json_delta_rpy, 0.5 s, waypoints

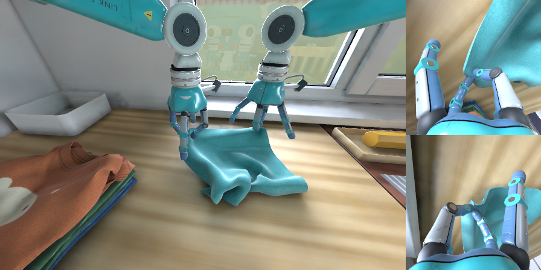R 503 -149 58, 0 0 -100, -84 55 1, 1, tips 0 -8 120, 83 0 119, 0 6 120, -76 0 121. L 466 35 57, 0 0 -100, -8 -100 0, 2, tips 0 8 120, 75 0 122, 0 -7 120, -75 0 122. Base. Head 0 35. Camera 166 0 267, 82 0 -58, 0 -100 0

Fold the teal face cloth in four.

{"right": {"position": {"x": -18.4, "y": -13.7, "z": 53.0}, "rotation": {"roll": -0.6, "pitch": -0.1, "yaw": -5.0}, "grip": 0.00, "thumb": {"thumb_x": 0.0, "thumb_y": 11.2, "thumb_z": -7.2}, "index": {"index_x": 1.5, "index_y": 0.0, "index_z": -1.0}, "middle": {"middle_x": 0.0, "middle_y": -15.6, "middle_z": -10.7}, "ring": {"ring_x": -0.1, "ring_y": 0.0, "ring_z": -0.1}}, "left": {"position": {"x": -0.3, "y": -2.8, "z": 52.0}, "rotation": {"roll": -0.1, "pitch": 0.0, "yaw": -4.5}, "grip": 0.00, "thumb": {"thumb_x": 0.0, "thumb_y": -11.0, "thumb_z": -7.0}, "index": {"index_x": 0.3, "index_y": 0.0, "index_z": 0.1}, "middle": {"middle_x": 0.0, "middle_y": 15.8, "middle_z": -10.3}, "ring": {"ring_x": -0.4, "ring_y": 0.0, "ring_z": -0.4}}, "head": {"pan": 0.0, "tilt": 0.1}}
